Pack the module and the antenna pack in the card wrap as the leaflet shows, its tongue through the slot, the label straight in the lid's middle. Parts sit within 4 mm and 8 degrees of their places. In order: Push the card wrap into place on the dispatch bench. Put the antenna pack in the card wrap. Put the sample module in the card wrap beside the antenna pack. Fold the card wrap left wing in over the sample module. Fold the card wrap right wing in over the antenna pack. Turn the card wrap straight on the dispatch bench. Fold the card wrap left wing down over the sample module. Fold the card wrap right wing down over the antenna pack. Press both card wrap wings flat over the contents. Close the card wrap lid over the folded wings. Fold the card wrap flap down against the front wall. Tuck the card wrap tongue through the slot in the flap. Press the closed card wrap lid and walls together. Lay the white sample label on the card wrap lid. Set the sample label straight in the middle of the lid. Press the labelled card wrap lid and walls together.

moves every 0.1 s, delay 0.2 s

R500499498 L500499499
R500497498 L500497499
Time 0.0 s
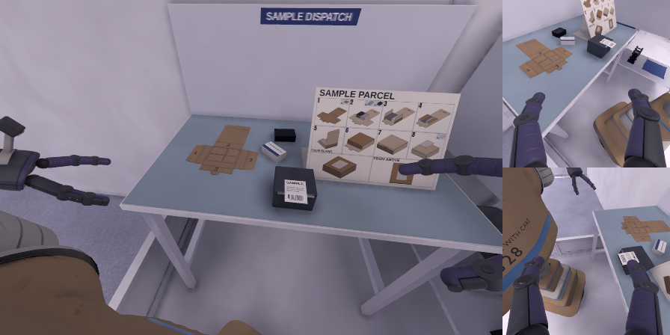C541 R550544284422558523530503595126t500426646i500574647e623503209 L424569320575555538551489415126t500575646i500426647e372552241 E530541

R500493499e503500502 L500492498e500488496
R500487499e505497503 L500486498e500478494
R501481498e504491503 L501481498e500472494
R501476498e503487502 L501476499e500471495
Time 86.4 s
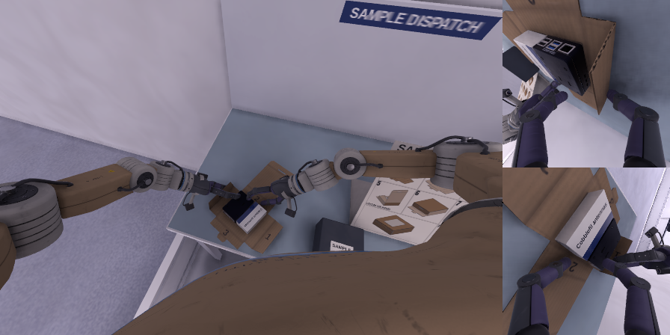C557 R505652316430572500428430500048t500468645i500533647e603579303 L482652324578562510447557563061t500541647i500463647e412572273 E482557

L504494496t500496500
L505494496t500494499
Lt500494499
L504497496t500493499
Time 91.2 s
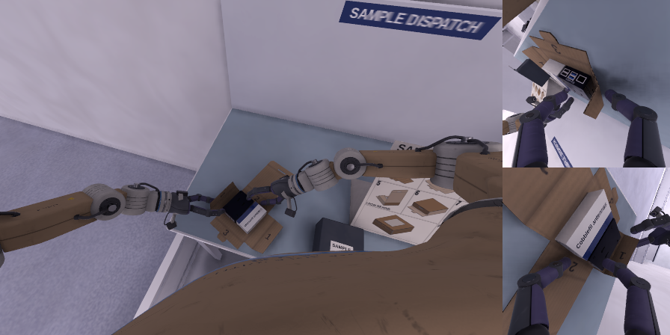C557 R505652316430572500428430500048t500468646i500533647e603579303 L471651311583554516451555568058t500537646i500463647e393574260 E482557

L499493498
L500487497
L504486494e493490501
L508488491e495493501
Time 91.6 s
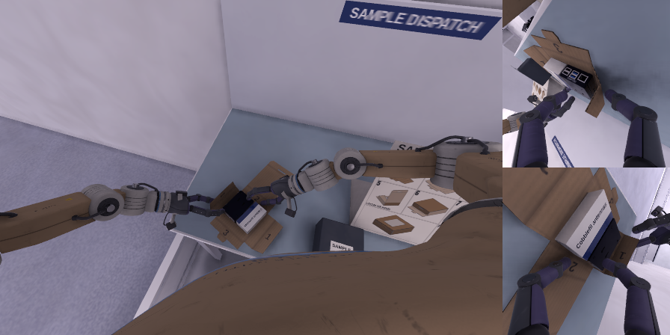C557 R505652316430572500428430500048t500468646i500533647e603579303 L471649310583554516452555568058t500537646i500463647e392574260 E482557

L511490489
L512492489
L511494490t500500499
L509496491
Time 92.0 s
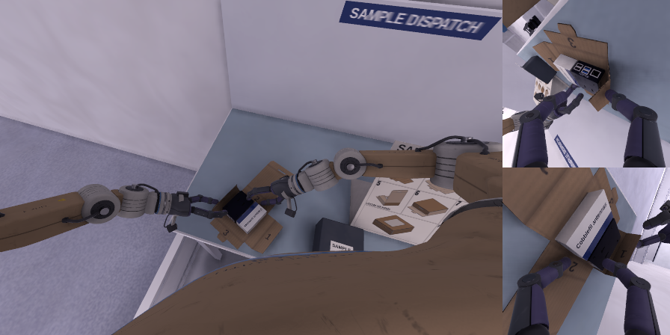C557 R505652316430572500428430500048t500468646i500533647e603579303 L474645307583554516451555568058t500538646i500463647e390571260 E482557

Rt500485501 L507497492
L506498494t500498500
Lt500497500
L502499498t500497500
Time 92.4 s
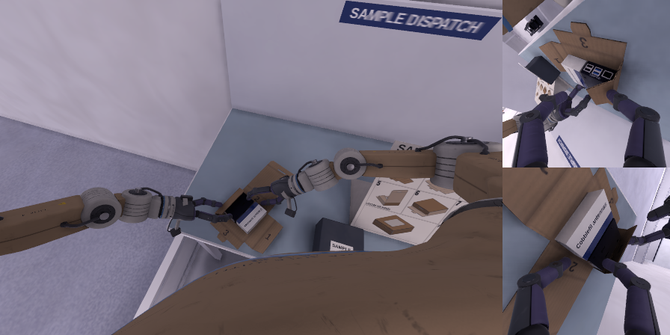C557 R505652316430572500428430500048t500468645i500533647e603579303 L478644304583554516451555568060t500540646i500463647e389571259 E482557

Lt500497500
Rt500485502
hold
hold
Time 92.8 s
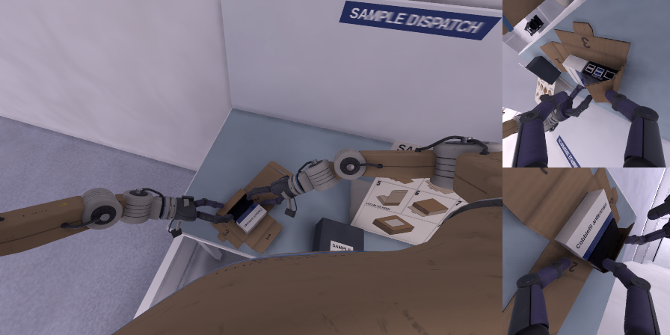C557 R505652316430572500428430500048t500468645i500533647e603579303 L478644304583554516452555568058t500537646i500463647e389572259 E482557

L500494496
L500489493
L501493492
L503500492
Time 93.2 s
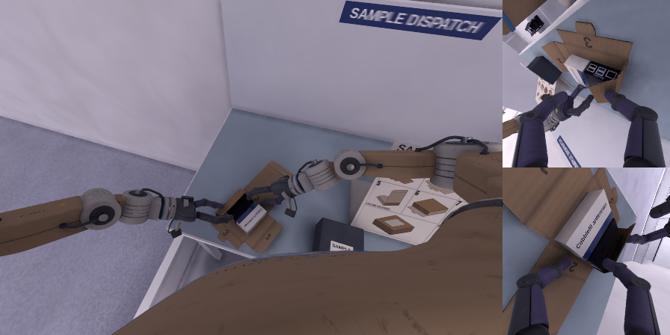C557 R505652316430572500428430500048t500468645i500533647e603579303 L479642303583554516452555568057t500537646i500463647e389571258 E482557

L505504492
L504505493
L503506495t500501500
L502506497
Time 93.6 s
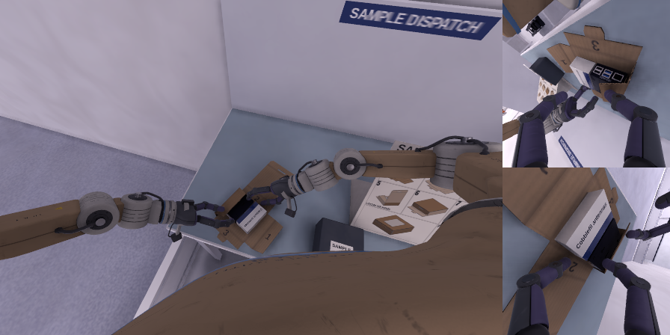C557 R505652316430572500428430500048t500468645i500533647e603579303 L480643300583554516452555568057t500536646i500463647e388571257 E482557

L501505498
R501502498 L501505498
R503495498 Lt500502501
R508487496 Lt500504501
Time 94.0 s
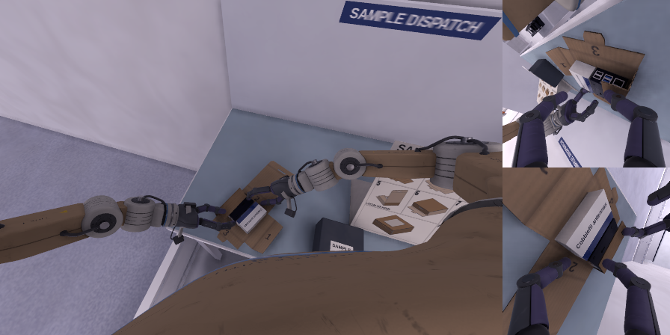C557 R505652316430572500428430500049t500468645i500533647e603579303 L481645299583553516452555568056t500535645i500463647e389573257 E482557

R519480490500502497500 Lt500506502
R528478482500504495500t500498501 Lt500507502
R534483473500504494500t500509500 Lt500508502
R533491465499504494500t500512499 Lt500509501
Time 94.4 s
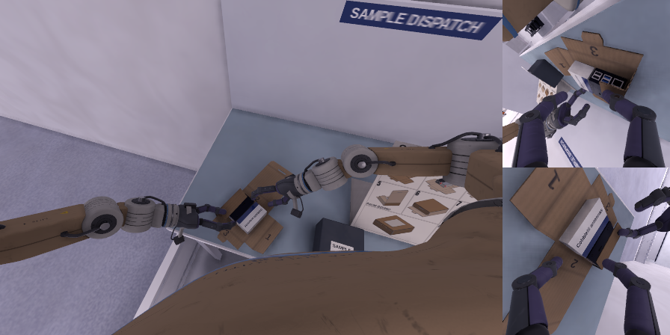C557 R510647313433574501426433501063t500454647i500533647e607576302 L481645299583554516452554569053t500533645i500463647e389573256 E482557

R525500458499504493500 Lt500509501
R515508456499504493500 Lt500510501
R500513458500503495500 Lt500510501
R488514464500501498500e490523491 Lt500511501
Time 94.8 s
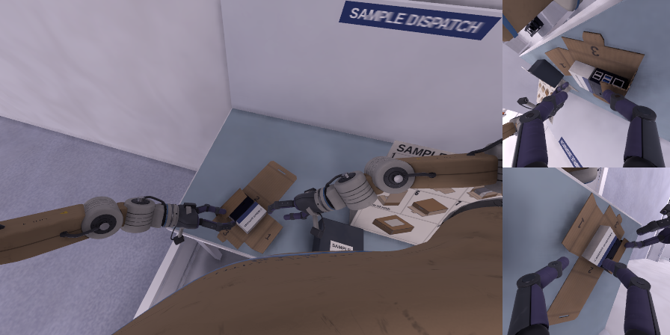C557 R522645299440580505420440506051t500465646i500533647e617570297 L480645299583554516451554569055t500534646i500463647e388573257 E482557

R488510476 Lt500511501
R494504489 Lt500512501
R498500496
Lt500513501
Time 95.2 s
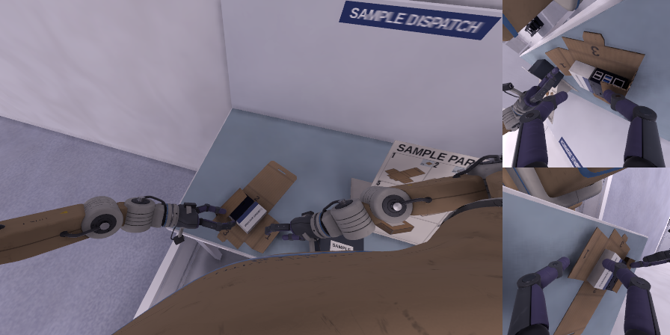C557 R520650287443582505418443508051t500466646i500533647e615577292 L481645299583554516452554569055t500535646i500463647e389573257 E482557

Lt500513501
Lt500514501
hold
Lt500514501
hold
Lt500515501
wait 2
R499502501493504502500t500512500i500488500 Lt500516501
R498505504486508503500
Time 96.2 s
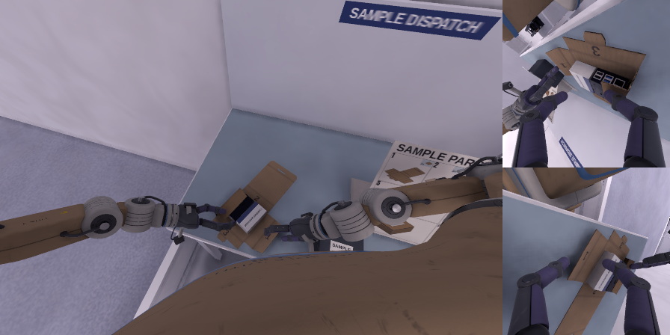C557 R519650287443582505418443508051t500466646i500533647e615578292 L481645299583553516452554569056t500536646i500463647e388573257 E482557

R496506506482510504500t500505500i500495500 Lt500516501
R494506506482510504500t500507498i500489497
R494505506483510504500t500503500i500496500
R494505506483509504500t500507498i500491497
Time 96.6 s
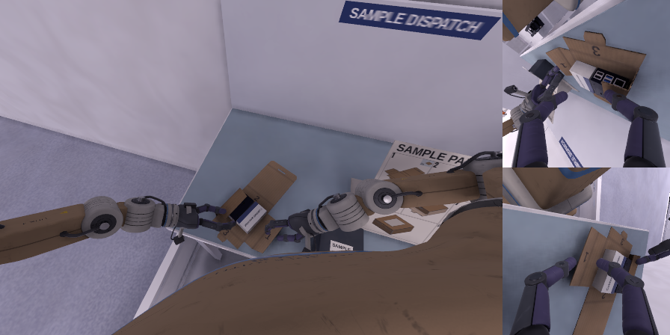C557 R518652288439579496423443528031t500476646i500524647e614577294 L481645299583553516452554569057t500536646i500463647e388573257 E482557

R495504505484509504500t500512496i500484494
R496502504486508504500t500504500i500497501
R499501502491505503500t500500502i500502503
Rt500499503i500503504
